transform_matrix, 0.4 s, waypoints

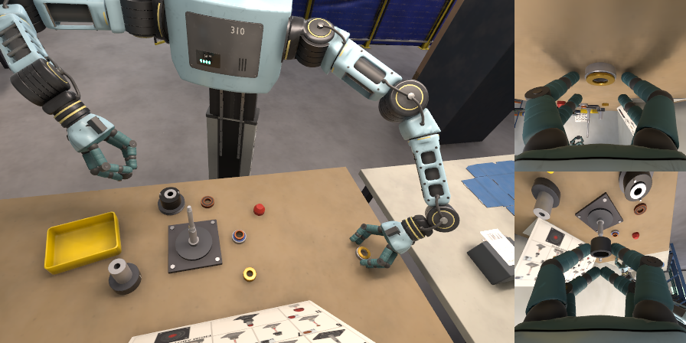R 442 -152 1085, 17 62 -76, -97 26 0, 22, tips 18 -18 131, 19 20 131, -19 7 127, -19 -7 127. L 429 479 876, 16 -62 -77, 97 26 0, 56, tips 18 36 131, 19 -36 131, -19 -36 131, -19 36 131. Base. Camera 814 144 1544, -69 0 -73, -12 99 11
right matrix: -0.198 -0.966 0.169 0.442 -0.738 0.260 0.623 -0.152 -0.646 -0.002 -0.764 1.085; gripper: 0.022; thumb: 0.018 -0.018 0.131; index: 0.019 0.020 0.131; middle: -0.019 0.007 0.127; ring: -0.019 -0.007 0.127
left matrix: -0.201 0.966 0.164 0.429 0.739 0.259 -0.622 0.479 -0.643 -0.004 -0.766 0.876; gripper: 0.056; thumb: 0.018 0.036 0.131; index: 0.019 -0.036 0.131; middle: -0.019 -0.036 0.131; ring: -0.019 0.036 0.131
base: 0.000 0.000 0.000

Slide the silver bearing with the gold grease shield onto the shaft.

right matrix: -0.198 -0.966 0.169 0.442 -0.737 0.260 0.624 -0.152 -0.647 -0.001 -0.763 1.085; gripper: 0.007; thumb: 0.018 -0.009 0.128; index: 0.019 0.003 0.125; middle: -0.019 0.005 0.126; ring: -0.019 -0.006 0.126
left matrix: -0.201 0.966 0.164 0.429 0.739 0.259 -0.622 0.480 -0.643 -0.003 -0.766 0.876; gripper: 0.035; thumb: 0.018 0.026 0.131; index: 0.019 -0.026 0.131; middle: -0.019 -0.027 0.131; ring: -0.019 0.027 0.131
